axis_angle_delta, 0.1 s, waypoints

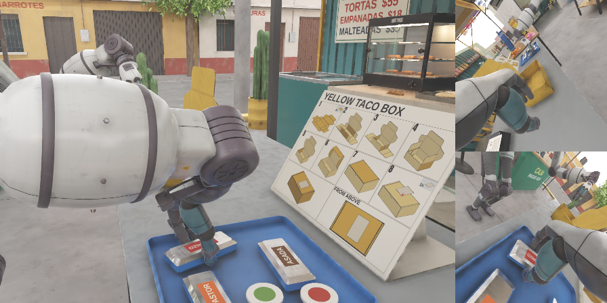R 612 -492 27, 21 6 -98, -26 96 0, 49, tips 21 24 153, 29 93 155, 6 93 155. L 604 260 165, 22 -10 -97, -11 99 -13, 49, tips 21 -24 153, 29 -93 155, 6 -94 154. Base. Camera 465 -1042 374, 33 90 -28, 94 -35 0

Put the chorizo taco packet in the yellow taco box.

right position: 0.0 0.0 -0.2; rotation: -0.95 -0.31 -0.02 0.2; gripper: 3.4; thumb: 0.1 1.1 -0.2; index: 0.0 -0.5 -0.1; middle: 0.0 -0.1 -0.1
left position: 0.0 0.0 0.0; rotation: 0.61 0.50 -0.62 0.7; gripper: 5.0; thumb: 0.0 0.0 0.0; index: 0.0 0.0 0.0; middle: 0.0 0.1 0.0
base: 0.0 0.0 0.0
